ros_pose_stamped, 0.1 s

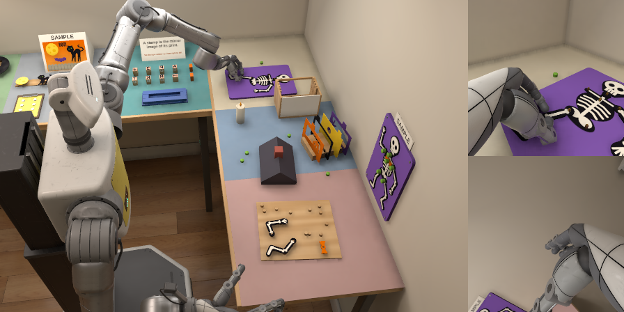R 434 -402 295, 84 54 3, 54 -84 0, 104, tips 9 -10 133, 25 112 135, 7 113 135, -11 113 131. L 605 687 15, 55 -20 -81, -39 -92 -4, 2, tips 17 -37 123, 19 -64 125, 7 -48 73, -11 -45 64. Base. Camera 303 -826 1233, 12 65 -75, 98 -18 0
right_pose: {position: {x: 0.4342, y: -0.4025, z: 0.2953}, orientation: {x: -0.670, y: -0.197, z: -0.687, w: 0.201}}
right_gripper: {position: 0.1037}
right_thumb: {thumb_x: 0.0088, thumb_y: -0.0099, thumb_z: 0.1331}
right_index: {index_x: 0.0249, index_y: 0.1122, index_z: 0.1349}
right_middle: {middle_x: 0.0065, middle_y: 0.1127, middle_z: 0.1353}
right_ring: {ring_x: -0.0114, ring_y: 0.1131, ring_z: 0.1314}
left_pose: {position: {x: 0.6054, y: 0.6874, z: 0.0150}, orientation: {x: 0.932, y: -0.195, z: 0.303, w: 0.043}}
left_gripper: {position: 0.0022}
left_thumb: {thumb_x: 0.0175, thumb_y: -0.0375, thumb_z: 0.1225}
left_index: {index_x: 0.0187, index_y: -0.0641, index_z: 0.1247}
left_middle: {middle_x: 0.0070, middle_y: -0.0477, middle_z: 0.0731}
left_ring: {ring_x: -0.0107, ring_y: -0.0448, ring_z: 0.0642}
base: {forward: 0.0000, left: 0.0000, turn_left: 0.000}

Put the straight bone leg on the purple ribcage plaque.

right_pose: {position: {x: 0.4341, y: -0.4026, z: 0.2953}, orientation: {x: -0.669, y: -0.197, z: -0.688, w: 0.201}}
left_pose: {position: {x: 0.6049, y: 0.6856, z: 0.0304}, orientation: {x: 0.932, y: -0.194, z: 0.303, w: 0.043}}
left_gripper: {position: 0.0067}
left_thumb: {thumb_x: 0.0165, thumb_y: -0.0335, thumb_z: 0.1225}
left_index: {index_x: 0.0177, index_y: -0.0681, index_z: 0.1248}
left_middle: {middle_x: 0.0070, middle_y: -0.0477, middle_z: 0.0751}
left_ring: {ring_x: -0.0107, ring_y: -0.0438, ring_z: 0.0672}
